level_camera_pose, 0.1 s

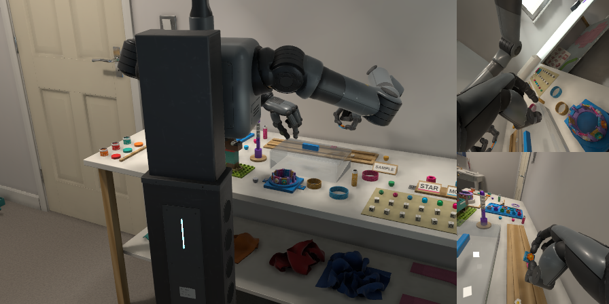R 400 610 1702, -37 93 -5, -50 -16 85, 7, tips 17 29 107, 25 60 109, 6 44 65, -13 42 59. L 188 560 1514, 36 93 -8, -73 33 60, 10, tips 17 -28 124, 25 -64 125, 6 -44 75, -13 -41 67. Base. Camera 725, -1 38 93, 100 3 0
R600653675463593495450484585007t500500500i500500500m500500500r500500500 L547640628536593492427533560010t500500500i500500500m500500500r500500500 B500500500

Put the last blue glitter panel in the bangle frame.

R594646674450586496460481590000t501503499i500496498 L549635634543590497422539548010
